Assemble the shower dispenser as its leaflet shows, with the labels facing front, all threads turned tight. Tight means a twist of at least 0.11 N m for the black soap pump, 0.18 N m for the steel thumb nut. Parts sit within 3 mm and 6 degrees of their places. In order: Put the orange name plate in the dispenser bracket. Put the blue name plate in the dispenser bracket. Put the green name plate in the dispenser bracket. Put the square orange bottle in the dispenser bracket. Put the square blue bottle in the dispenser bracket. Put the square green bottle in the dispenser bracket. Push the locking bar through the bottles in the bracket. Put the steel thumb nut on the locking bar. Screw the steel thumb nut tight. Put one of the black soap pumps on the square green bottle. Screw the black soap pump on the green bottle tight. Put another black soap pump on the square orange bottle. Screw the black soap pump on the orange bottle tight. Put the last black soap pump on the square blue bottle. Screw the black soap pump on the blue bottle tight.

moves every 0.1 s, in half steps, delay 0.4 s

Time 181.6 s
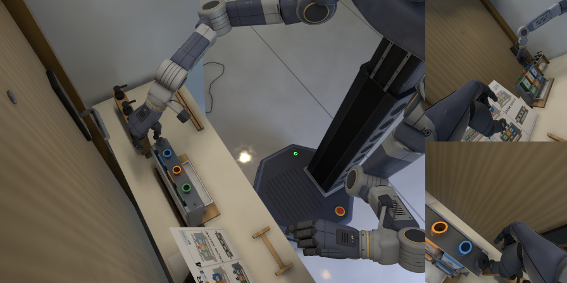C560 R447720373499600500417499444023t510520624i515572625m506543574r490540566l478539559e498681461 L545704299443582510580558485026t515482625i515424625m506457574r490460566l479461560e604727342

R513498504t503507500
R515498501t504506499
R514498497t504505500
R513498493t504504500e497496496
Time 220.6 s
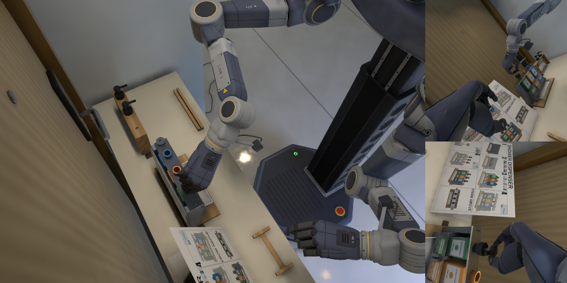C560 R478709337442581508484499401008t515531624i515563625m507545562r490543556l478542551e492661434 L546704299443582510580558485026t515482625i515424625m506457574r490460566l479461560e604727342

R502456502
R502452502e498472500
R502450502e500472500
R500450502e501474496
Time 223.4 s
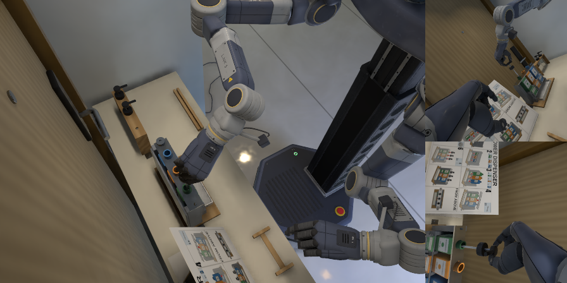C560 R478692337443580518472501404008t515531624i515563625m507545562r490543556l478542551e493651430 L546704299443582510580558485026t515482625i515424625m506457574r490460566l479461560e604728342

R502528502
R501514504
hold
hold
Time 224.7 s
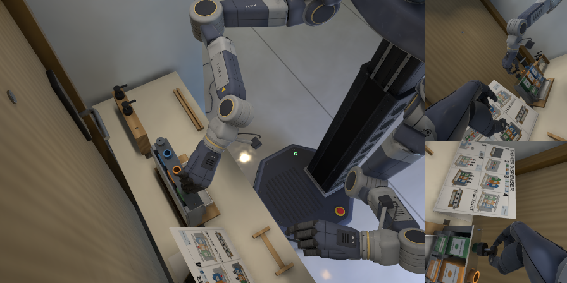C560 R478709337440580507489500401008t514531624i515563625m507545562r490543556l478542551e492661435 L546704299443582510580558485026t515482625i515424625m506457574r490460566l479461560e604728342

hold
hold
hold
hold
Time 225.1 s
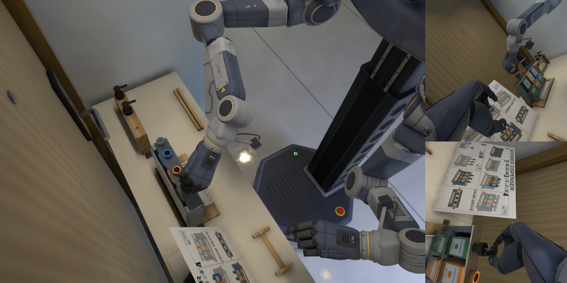C560 R477709337440580507489500401008t515531624i515563625m507545562r490543556l478542551e492661435 L545704299443582510580558485026t515482625i515424625m506457574r490460566l479461560e604728342

R502502502
R503508504
R503510504502502500500
R501510504
R500510502
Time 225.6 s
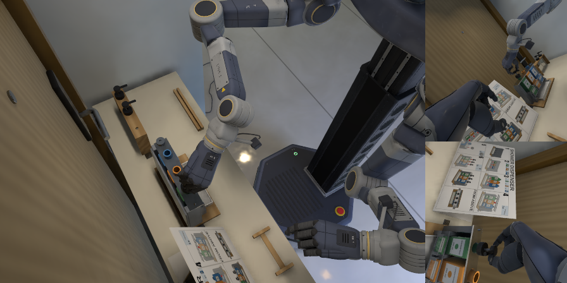C560 R478709337440580507489500401008t515531624i515563625m507545562r490543556l478542551e492661435 L546704299443582510580558485026t515482625i515424625m506457574r490460566l479461560e604728342

hold
R502498502
hold
hold
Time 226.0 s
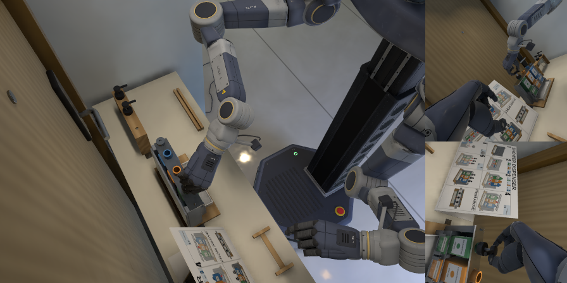C560 R478711337441580508488501401008t515531624i515563625m507545562r490543556l478542551e492662435 L546704299443582510580558485026t515482625i515424625m506457574r490460566l479461560e604728342

hold
hold
hold
R502500502498520500500
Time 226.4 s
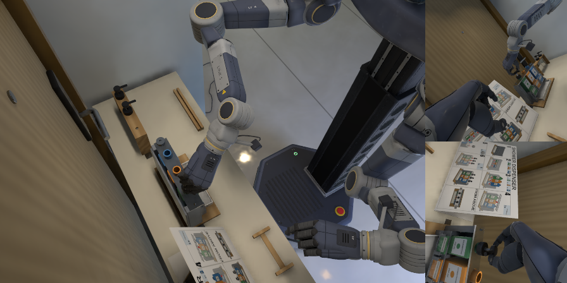C560 R478711337441580508488501401008t515531624i515563625m507545562r490543556l478542551e492662435 L546704299443582510580558485026t515482625i515424625m506457574r490460566l479461560e604728342

R502502498498542500500
R501502496500552500500
R501502496500554500500
R499502496500554500500e526496426
R500502498500554500500
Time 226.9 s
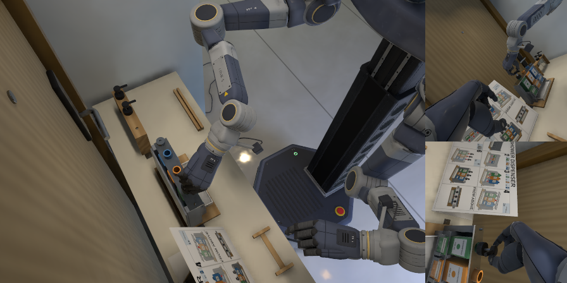C560 R478711337442580513478500402008t515531624i515563625m507545562r490543556l478542551e493663433 L546704299443582510580558485026t515482625i515424625m506457574r490460566l479461560e604728342

R498502498500554500500
R498502498500554500500
R498502498500554500500
R498502498500550500500t502510497i501490497
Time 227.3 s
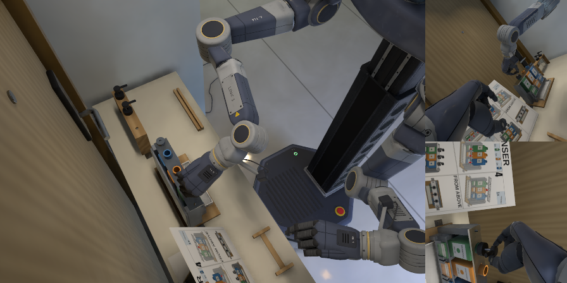C560 R477711336451580534442500418008t514531624i515563625m507545562r490543556l478542551e497663418 L546704299443582510580558485026t515482625i515424625m506457574r490460566l479461560e604728342

R500502502500532500500t501503499i501497499
Rt500499500i500501500
Rt500498500i500502500
Rt501497500i500503500
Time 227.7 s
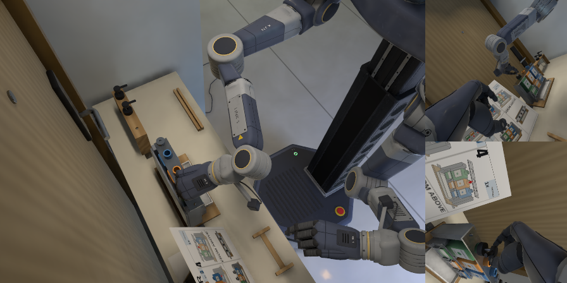C560 R477711336469581550415500447008t514531624i515563625m507545562r490543556l478542551e504664404 L546704299443582510580558485026t515482625i515424625m506457574r490460566l479461560e604728342

Rt501496500i500504500
Rt501492500i500507500m500499505r500498503l501498503
Rm500499506r500499503l500499503
Ri500503500m500500506r500498506l500499504
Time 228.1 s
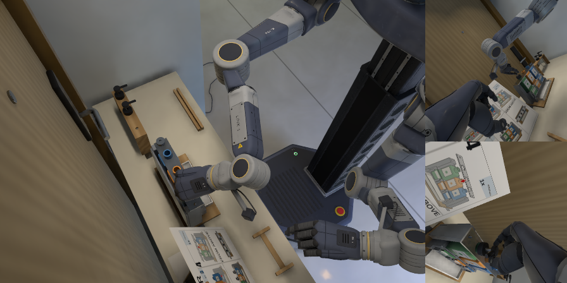C560 R477711336473581553411500455011t513529624i515566625m507545562r490543556l478542551e508664399 L546704299443582510580558485026t515482625i515424625m506457574r490460566l479461560e604728342

Rm500500506r500499504l500499502
Rm500500505l501498504
Rm500500504r500500502l501499504
Rr500500502l501499503
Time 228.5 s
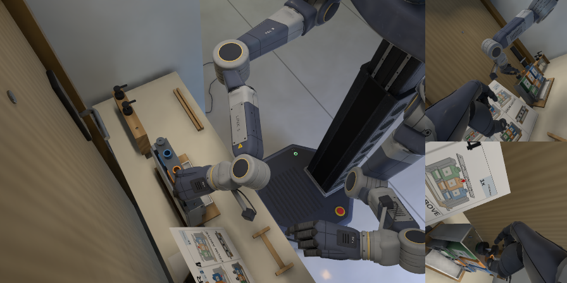C560 R477712336473581553411500455022t515521624i515573625m507544568r490542559l478541554e508664399 L546704299443582510580558485026t515482625i515424625m506457574r490460566l479461560e604728342

Rr500500502
Rr500500502l500500501
R502498500
R503498485
R504498471r500499501
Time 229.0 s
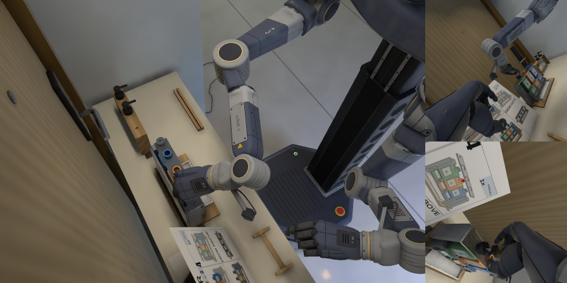C560 R477711336473581553411500455023t515521624i515573625m507544574r490541564l479539559e508664399 L546704299443582510580558485026t515482625i515424625m506457574r490460566l479461560e604728342

R495498466
R483500467
R471500475t501501500
R463498487
R460498504t502503500
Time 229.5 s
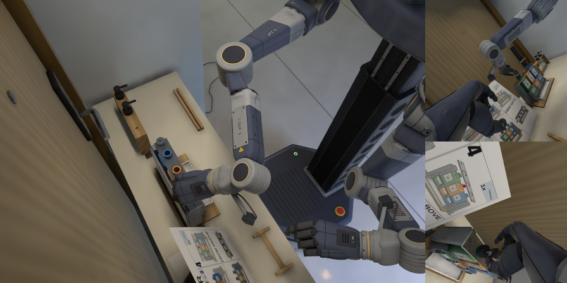C560 R478711333474581553410500456023t514520624i515573625m507544574r490541566l478539560e511664396 L546704299443582510580558485026t515482625i515424625m506457574r490460566l479461560e604728342

R461498518t501503500
R467498531e472494524
R479500539t499503500
R494500544
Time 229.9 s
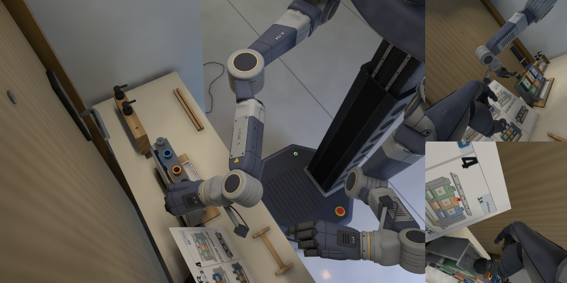C560 R472712327474580553410500456025t515519624i515573625m507544574r490540566l478539560e517663390 L546704299443582510580558485026t515482625i515424625m506457574r490460566l479461560e604728342

R507500546t497501500
R522500540
R535502532t498497500
R542500516t499496500
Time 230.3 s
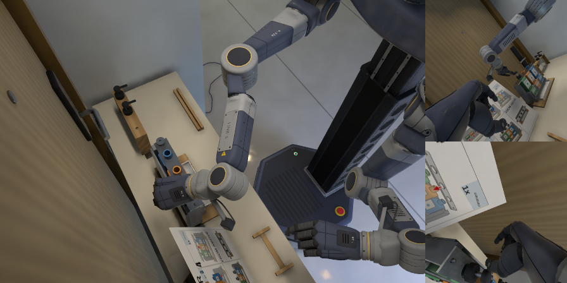C560 R465712332473581553411500455022t517521624i515573625m507544574r490540566l478539560e511663395 L546704299443582510580558485026t515482625i515424625m506457574r490460566l479461560e604728342

R543500502t500495500
R540500486t501495500
R534502475
R522500465t502497501
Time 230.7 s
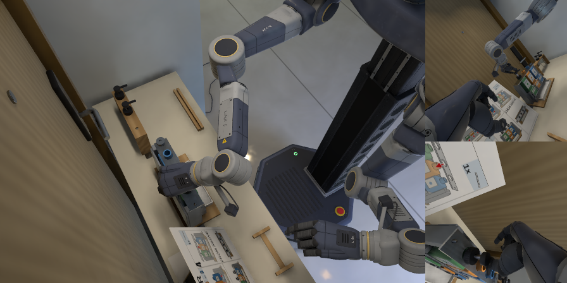C560 R469712339473581553411499455018t514525624i515573625m507544574r490540566l478539560e505664403 L546704299443582510580558485026t515482625i515424625m506457574r490460566l479461560e604728342

R509500462
R493498463t503499501
R479500467t503501500
R467500478
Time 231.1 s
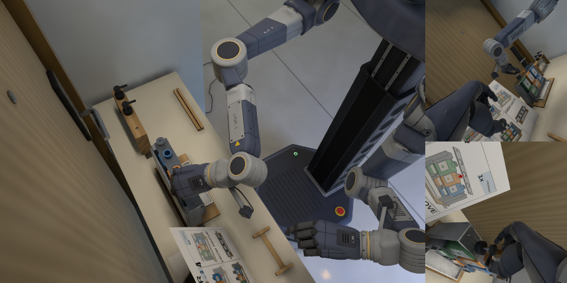C560 R477712337473581553411500455023t513520624i515573625m507544574r490540566l478539560e507665400 L546704299443582510580558485026t515482625i515424625m506457574r490460566l479461560e604728342

R462498491t502503499
R458498506t501504499
R463498520t500504500e484494513
R470498533t499504500
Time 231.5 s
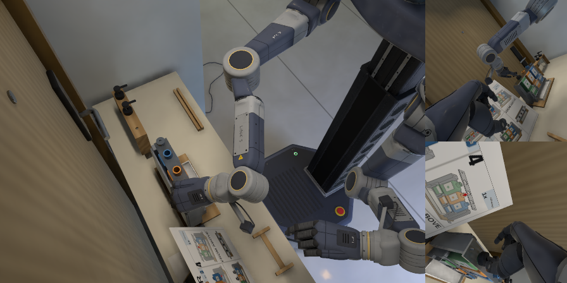C560 R476712328474580553410500456026t515517625i515573625m507544574r490540566l478539560e515664392 L546704299443582510580558485026t515482625i515424625m506457574r490460566l479461560e604728342

R482498542t498504500
R497498545
R509498545t496501500
R526502538
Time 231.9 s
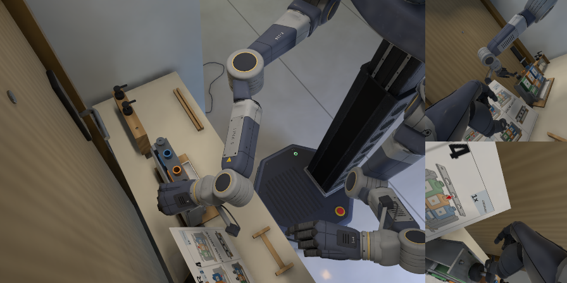C560 R467713328474580553410500455025t517519624i515573625m507544574r490540566l478539560e515663391 L546704299443582510580558485026t515482625i515424625m506457574r490460566l479461560e604728342

R536502528t498496500
R536500515
R534500506t500495500
R528500497t501496500
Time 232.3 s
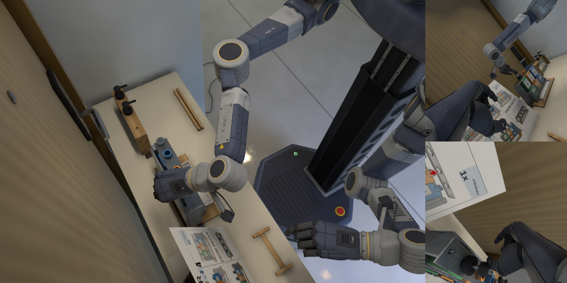C560 R465712336473581553411499455018t516525624i515573625m507544574r490540566l478539560e507664400 L545704299443582510580558485026t515482625i515424625m506457574r490460566l479461560e604728342

R523500491t502495500e509494486
R520500490t503494501
R520500488t505493501
R520500486
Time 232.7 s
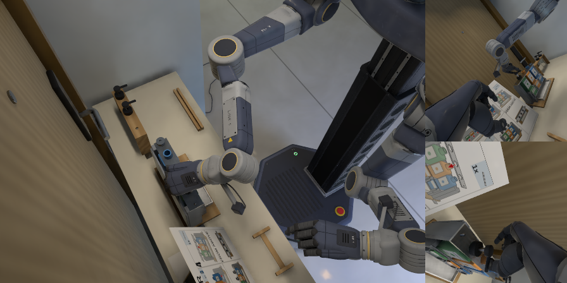C560 R472713340473581553411500455020t513523624i515573625m507544574r490540566l478539560e505665404 L546704299443582510580558485026t515482625i515424625m506457574r490460566l479461560e604728342

R518500486t508493501
R514500489t509493502
Rt511493502
Rt512493501
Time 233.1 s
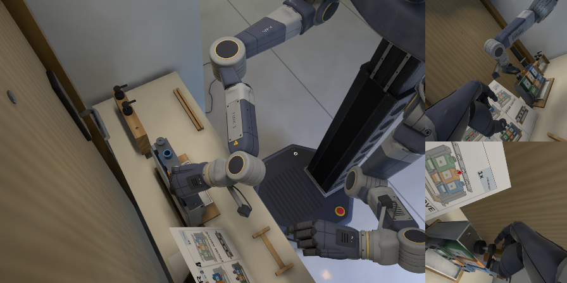C560 R475713338473580553410500455020t510523623i515573625m507544574r490540566l478539560e506664401 L545704299443582510580558485026t515482625i515424625m506457574r490460566l479461560e604728342

Rt513493501
Rt514493501
R506502501t515493501
R502502508t516493501
R498502511t515494500
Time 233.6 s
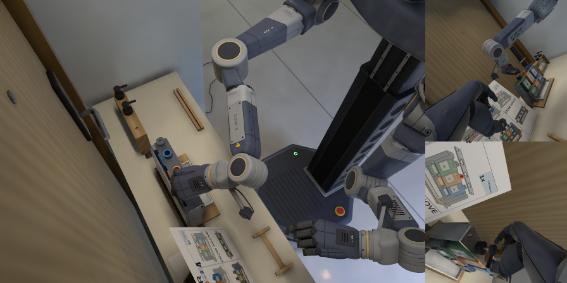C560 R476712337473580553410500455022t509522624i515573625m507544574r490540566l478539560e507664400 L545704299443582510580558485026t515482625i515424625m506457574r490460566l479461560e604728342

R494504511t514494500
R495506507
Rt509496500
Rt507497500
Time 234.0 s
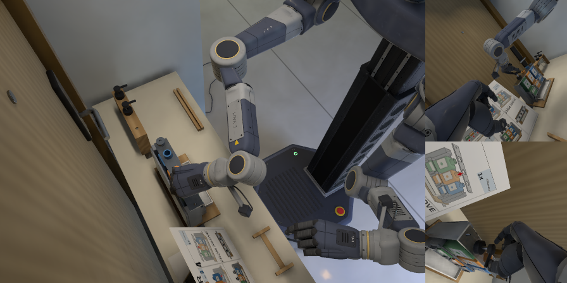C560 R475712339473581553411500455023t515521625i515573625m507544574r490540566l478539560e506664401 L546704299443582510580558485026t515482625i515424625m506457574r490460566l479461560e604728342

Rt505497500
Rt504498501
Rt503498501e504522501
Rt503499501e510544498
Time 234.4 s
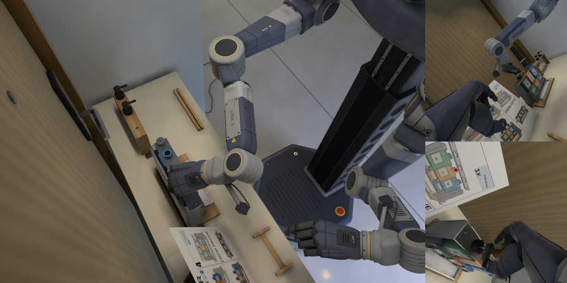C560 R474712340474581553411500455025t520518624i515573625m507544574r490540566l478539560e505664403 L546704299443582510580558485026t515482625i515424625m506457574r490460566l479461560e604728342

Rt502499500e514554499
Rt502499500e518554496
Rt501499500e522552496
Rt501500500e525550493
Rt501500500e527546493
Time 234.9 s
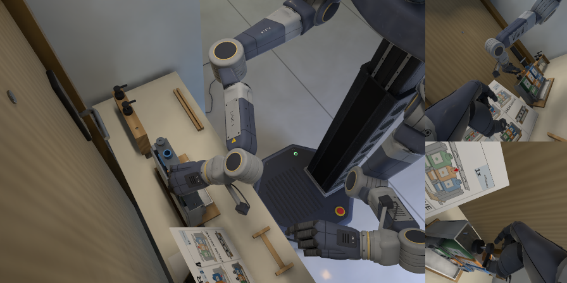C560 R474712340474581553411500455024t519519625i515573625m507544574r490540566l478539560e506669403 L546704299443582510580558485026t515482625i515424625m506457574r490460566l479461560e604728342

Rt501500500e531544490
Rt501500500e533540489
Re535538489
Rt500501500e536536487
